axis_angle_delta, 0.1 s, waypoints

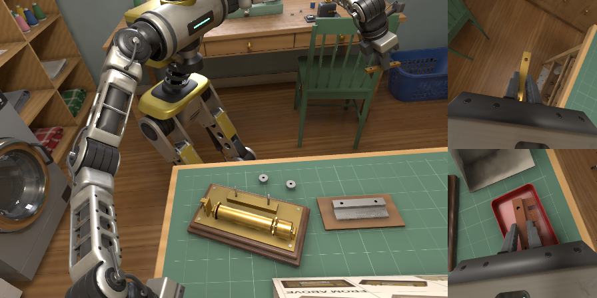R 498 -591 853, 44 21 -87, 43 -90 0, 20. L 574 273 959, 32 36 -87, 74 -67 0, 15. Base. Camera 648 -627 1413, -46 55 -70, 82 56 -10

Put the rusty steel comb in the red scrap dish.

right position: -0.2 -0.1 -2.4; rotation: -0.73 0.24 -0.65 0.8; gripper: 0.9
left position: 0.0 0.0 0.0; rotation: -0.60 0.61 -0.51 0.9; gripper: 0.7
base: 0.0 0.0 0.0
